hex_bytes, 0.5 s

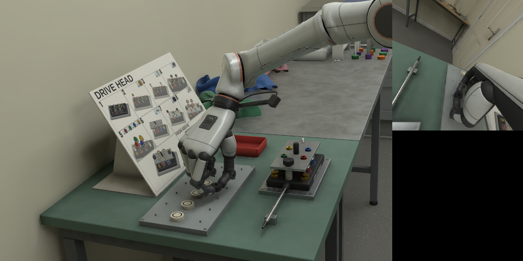R -6 569 1106, 0 100 0, -70 0 -71, 8, tips 24 44 154, 25 85 156, 9 62 96, -14 57 86, -30 58 77. Base. Camera 599, -3 35 94, 100 9 0

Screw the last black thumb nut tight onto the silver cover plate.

8B840E53A806802A75FFF80F8087FC80080080080080E7BF8078077D17F880F7DA800800800
